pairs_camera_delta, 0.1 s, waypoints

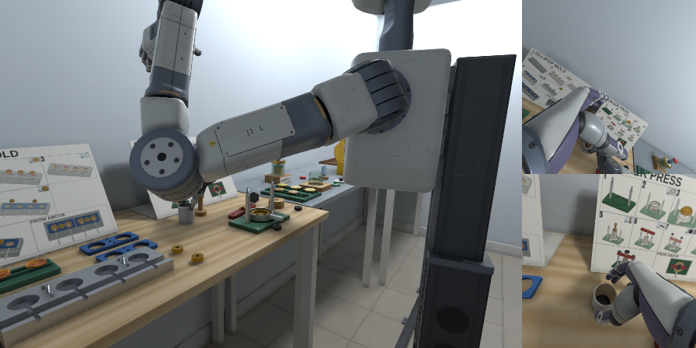R -247 97 1032, -36 93 -7, -57 -16 80, 66, tips 15 6 125, 24 87 125, 7 87 125, -10 40 66, -21 39 59. L -216 -298 773, 17 16 97, 99 -5 -16, 96, tips 15 12 123, 21 -106 124, 4 -106 125, -13 -107 122, -28 -104 102. Base. Camera 368, 1 -98 -19

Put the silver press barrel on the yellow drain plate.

R: position x=-2 y=+10 z=+0 rotation rx=+0.1 ry=+0.0 rz=+0.2 grip=-1 thumb thumb_x=+0 thumb_y=+0 thumb_z=-1 index index_x=+0 index_y=+0 index_z=+0 middle middle_x=+0 middle_y=+0 middle_z=+0 ring ring_x=+0 ring_y=+0 ring_z=-1 little little_x=-1 little_y=+1 little_z=-1 | L: position x=+0 y=+0 z=+0 | base forward=+0 left=+0 turn_left=+0.0
